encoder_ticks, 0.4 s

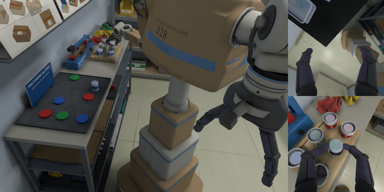R joints -21 6 90 91 -9 -53 121, -109 -769 96, -17 -68 -71, -97 24 0, 34, tips 0 -26 146, 0 25 146. L joints -19 147 18 107 -58 45 -130, 348 397 419, 0 0 -100, 0 -100 0, 126, tips 0 75 146, 0 -74 147. Torso joints 661. Base. Camera 638 462 722, -53 -58 -62, -77 63 6
1813,2114,3071,3078,1950,1449,3430,34,0,-26,146,0,25,146,1827,3717,2252,3262,1392,2562,569,126,0,75,146,0,-74,147,661,0,0,2048

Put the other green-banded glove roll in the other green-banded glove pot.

1813,2114,3070,3079,1950,1449,3430,41,0,-30,146,0,30,147,1827,3716,2253,3262,1392,2562,570,126,0,75,146,0,-74,147,661,0,0,2048
